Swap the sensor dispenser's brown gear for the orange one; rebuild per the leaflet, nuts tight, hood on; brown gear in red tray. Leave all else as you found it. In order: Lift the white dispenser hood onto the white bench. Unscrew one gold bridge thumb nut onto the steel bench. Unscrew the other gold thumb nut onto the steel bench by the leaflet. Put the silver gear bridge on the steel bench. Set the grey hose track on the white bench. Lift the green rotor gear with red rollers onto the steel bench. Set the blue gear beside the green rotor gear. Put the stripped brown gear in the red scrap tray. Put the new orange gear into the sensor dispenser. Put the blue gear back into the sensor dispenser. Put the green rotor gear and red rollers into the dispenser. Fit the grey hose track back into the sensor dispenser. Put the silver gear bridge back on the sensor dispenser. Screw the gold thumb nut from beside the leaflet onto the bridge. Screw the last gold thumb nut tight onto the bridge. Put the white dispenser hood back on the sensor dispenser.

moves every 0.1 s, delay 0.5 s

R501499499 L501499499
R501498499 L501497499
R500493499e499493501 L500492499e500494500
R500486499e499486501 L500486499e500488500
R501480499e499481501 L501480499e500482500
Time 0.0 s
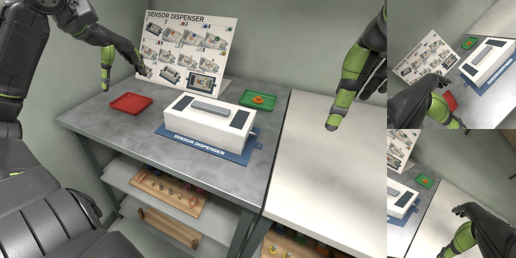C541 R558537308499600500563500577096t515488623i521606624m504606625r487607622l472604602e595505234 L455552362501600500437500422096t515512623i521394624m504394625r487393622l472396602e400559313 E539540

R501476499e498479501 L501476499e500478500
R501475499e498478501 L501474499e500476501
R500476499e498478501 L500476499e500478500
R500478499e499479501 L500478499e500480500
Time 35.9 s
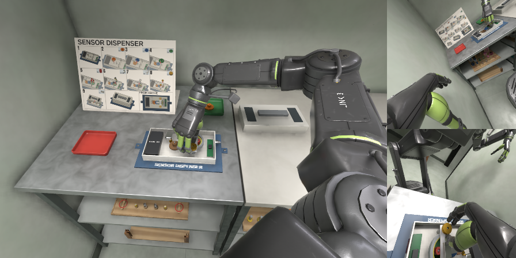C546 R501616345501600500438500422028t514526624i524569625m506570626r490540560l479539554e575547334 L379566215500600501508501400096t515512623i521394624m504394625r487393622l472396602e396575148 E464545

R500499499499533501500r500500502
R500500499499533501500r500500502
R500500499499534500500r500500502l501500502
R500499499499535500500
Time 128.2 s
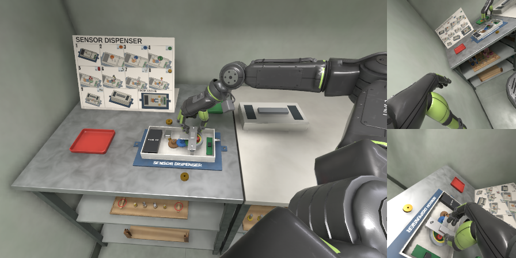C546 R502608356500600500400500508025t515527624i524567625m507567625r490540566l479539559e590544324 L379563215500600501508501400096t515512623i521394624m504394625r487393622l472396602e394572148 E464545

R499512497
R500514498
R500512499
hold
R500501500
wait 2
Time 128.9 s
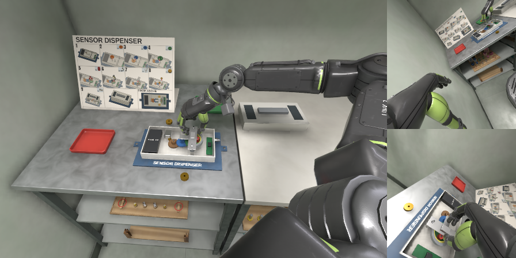C546 R501611355500600500400500507025t515527624i524567625m507567625r490540566l479539559e590544324 L379563215500600501508501400096t515512623i521394624m504394625r487393622l472396602e394573148 E464545

Rt500505500i500496500m500495500
hold
Rt500505500i500496500m500495500
Rt500504500i500496500m500495500
Rt500504500i500496500m500495500
Rt500499500i500495500m499500500
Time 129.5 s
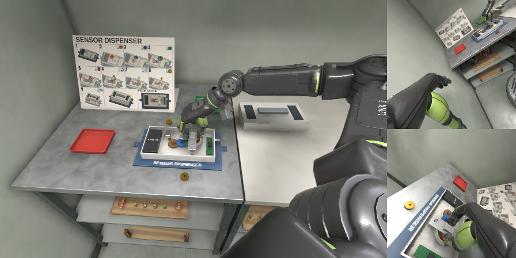C546 R501614355500600500400500507025t515527624i524567625m507567625r490540566l479539559e590545324 L379563215500600501508501400096t515512623i521394624m504394625r487393622l472396602e394573148 E464545

R501500500t500503499i500499500m500498499
Rt500509497i499497499m500496498r500500498l500501499
Rt501515495i499495497m500493497r500500497l501500497
Ri499494497r500500497l501500497
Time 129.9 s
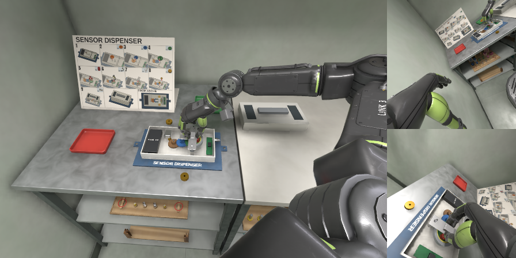C546 R501614355500600500400500507015t515532624i524562625m507562625r490540566l479539559e590545324 L379563215500600501508501400096t515512623i521394624m504394625r487393622l472396602e394572148 E464545

R500499500i499493498m499493497r500500497l501501497
R500495500r500500497l501500498
R500490500r500500497l500500498
R501487500r500500497l500500498
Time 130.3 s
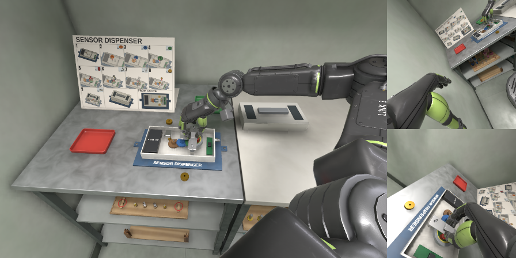C546 R501614355500600500400500507012t515533624i524561626m507561625r490540565l479539559e590545324 L379563215500600501508501400096t515512623i521394624m504394625r487393622l472396602e394572148 E464545

R501485499
R500484500r500501498l500501498
R498485501
R486488506500502500500
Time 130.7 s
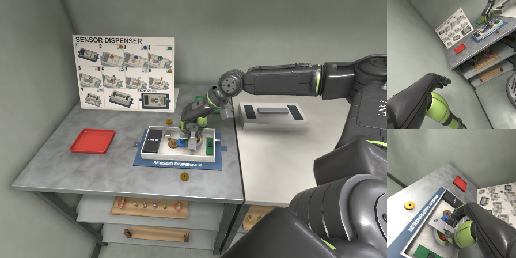C546 R501614355500600500400500507011t515534624i524560625m506560625r490540561l479540555e590545324 L379563215500600501508501400096t515512623i521394624m504394625r487393622l472396602e394572148 E464545

R473492512500503500500r500501498l500501499
R462496517499505500500
R456497521500506500500
R454497522500506500500r499502499e453488521
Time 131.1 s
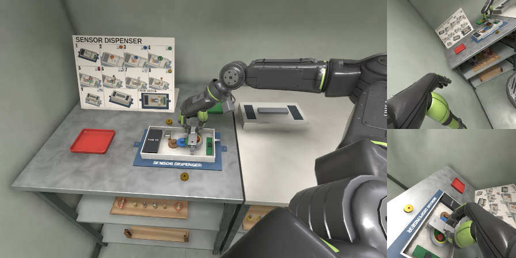C546 R501607355500600501400500507011t515534624i524560625m506560625r490541558l479540553e591544323 L379563215500600501508501400096t515512623i521394624m504394625r487393622l472396602e394572148 E464545

R454497521500506500500
R454498521501506500500
R454498521501507501500
R454497521500507501500e451499508
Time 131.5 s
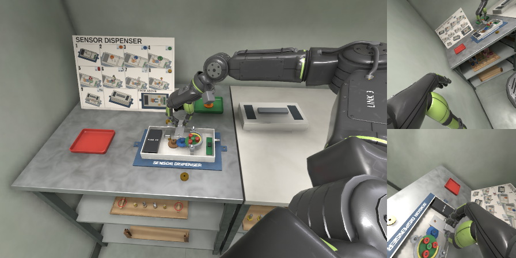C546 R489605361500600500401500513011t515534624i524560625m506560625r490542556l478541551e581541329 L379563215500600501508501400096t515512623i521394624m504394625r487393622l472396602e394572148 E464545

R456499521501506501500e450500505
R460510519501506500500
R467523516501505500500
R480536511501503501500
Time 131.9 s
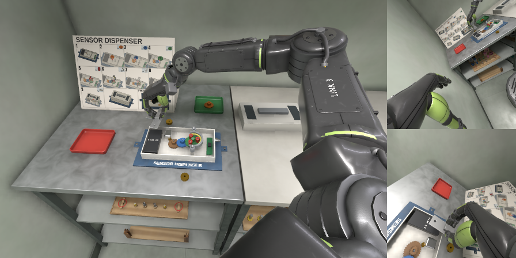C546 R471604370501600500402501520011t515534624i524560625m506560625r490543556l478541551e561538337 L379563215500600501508501400096t515512623i521394624m504394625r487393622l472396602e394573148 E464545

R493544505
R501540502
R502530501e493514499
R502518500e496508499
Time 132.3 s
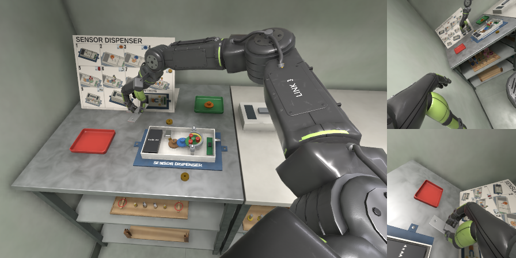C546 R450607380501600499405501530011t515534624i524560625m506560625r490543556l478541551e540539340 L379563215500600501508500400096t515512623i521394624m504394625r487393622l472396602e395572148 E464545

R501510499
hold
hold
hold
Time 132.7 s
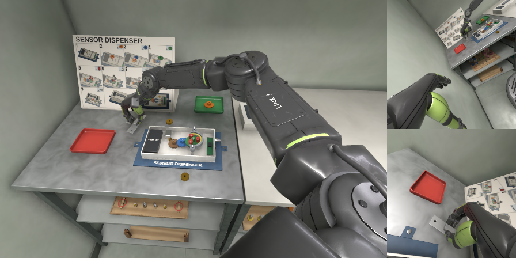C546 R446624382500600500405500532011t515534624i524560625m506560625r490543556l478541551e531550340 L379563215500600501508501400096t515512623i521394624m504394625r487393622l472396602e395573148 E464545

hold
hold
hold
R502499500
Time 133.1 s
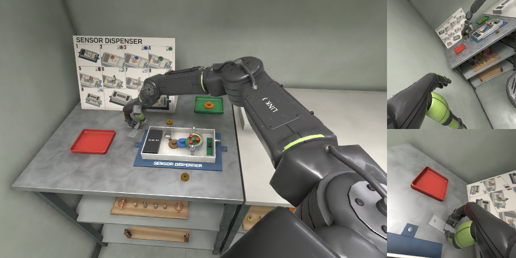C546 R446629382500600500405500532011t515534624i524560625m506560625r490543556l478541551e530553340 L379563215500600501508501400096t515512623i521394624m504394625r487393622l472396602e395573148 E464545

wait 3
Rt501506499i499496499m500496499
Rt499500500i500499500m500499500
Rt500498500i500502500m500502500
Rt500497500i500504500m500504500
hold
Rm500502500
Rr500498504l500499502
Rr500499504l501497503
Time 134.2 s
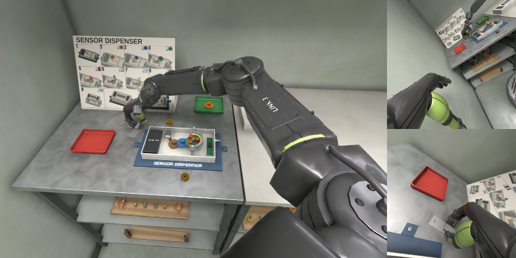C546 R446629382500600500405500532013t515533624i524561626m506560625r490543556l478541551e530553340 L379563215500600501508501400096t515512623i521394624m504394625r487393622l472396602e395573148 E464545

R501493499
R501483499r500500502l501499502
R502472500t500499500r500500502
R503464499500501500500l500501504
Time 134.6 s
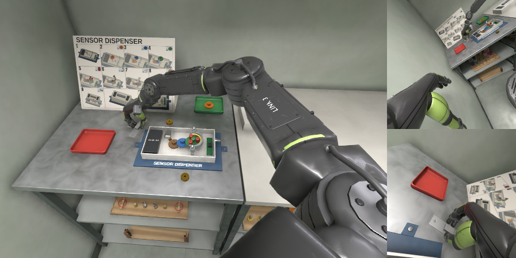C546 R446629382500600500405500532019t515530624i524564626m506564625r490543556l478541551e530553340 L379563215500600501508501400096t515512623i521394624m504394625r487393622l472396602e395573148 E464545

R509461498500507500500r500500502e511468500
R520464493499518500500r500500502
R529472490499525500500r500500502l500500502
R531486489499526500500r500500502e521465493
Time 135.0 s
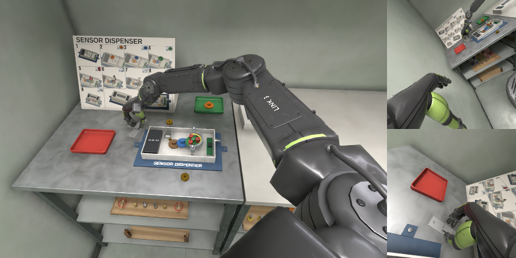C546 R446626382500600500405500532019t515530624i524564626m506564625r490542560l479539554e531551340 L379563215500600501508501400096t515512623i521394624m504394625r487393622l472396602e395573148 E464545

R530498490499526500500e522488497
R532502489499530500500r500499501e526503500
R537501488499534500500r500499501l501500500e530513501
R541500487499538500500e527511500
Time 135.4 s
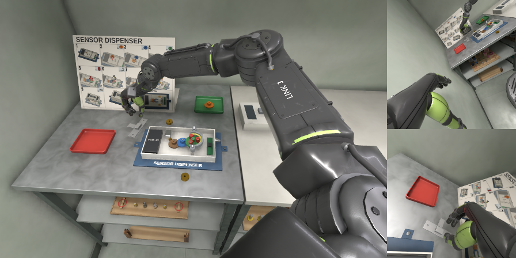C546 R450610380501600500410500544020t515529624i524564626m506564625r490542563l478540558e537537339 L379563215500600501508500400096t515512623i521394624m504394625r487393622l472396602e395573148 E464545

R542500487499539500500r500499501
R541500486499539500500
R542501486499539499500
R542501487499539499500e504498499
